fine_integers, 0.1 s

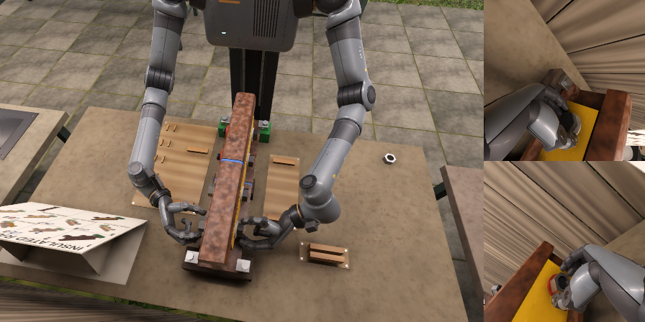R 659 -64 115, 1 100 0, 100 -1 -5, 46, tips 17 15 124, 26 78 125, 6 78 124, -13 40 67. L 661 68 115, 0 -100 0, -57 -1 82, 46, tips 17 -15 124, 26 -78 125, 6 -76 124, -13 -40 66. Base. Camera 840 87 795, -51 -8 -86, -15 99 0
65885,-6406,11475,-12431,-11673,-11818,4601,1662,1533,12354,2635,7772,12465,560,7795,12435,-1312,4033,6652,66084,6841,11527,15230,-4747,4769,4561,1710,-1513,12360,2637,-7799,12489,560,-7647,12428,-1310,-4020,6649,0,0,0

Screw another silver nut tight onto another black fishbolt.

65810,-6198,11420,-11481,-13072,-13222,4627,1656,1549,12354,2665,7734,12463,560,7747,12429,-1316,4033,6665,66089,7013,11343,15496,-3640,3618,4659,1701,-1527,12361,2648,-7883,12488,560,-7811,12453,-1332,-4030,6603,6,0,0
